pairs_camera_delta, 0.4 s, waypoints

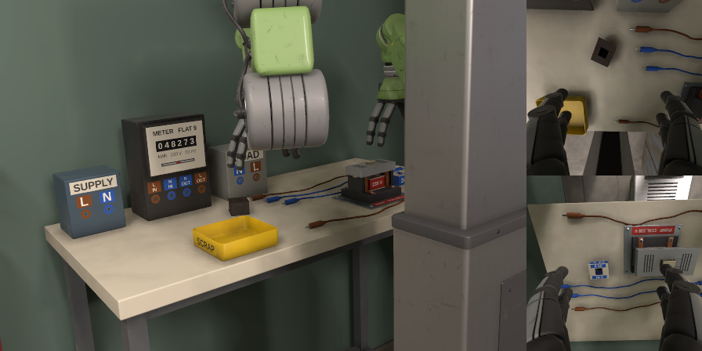R 336 -98 1341, 6 97 23, -82 18 -54, 126, tips 18 -74 147, 18 74 147, -18 74 147, -18 -74 147. L 2 -39 1169, 6 97 23, 82 -18 54, 126, tips 18 74 147, 18 -74 147, -18 -74 147, -18 74 147. Base. Camera 1218, -6 -97 -23

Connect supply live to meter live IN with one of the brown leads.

R: position x=-2 y=-1 z=-2 rotation rx=+0.1 ry=+0.0 rz=-0.1 | L: position x=-2 y=+0 z=-2 rotation rx=+0.1 ry=+0.0 rz=-0.1 | base forward=-14 left=+33 turn_left=+0.0
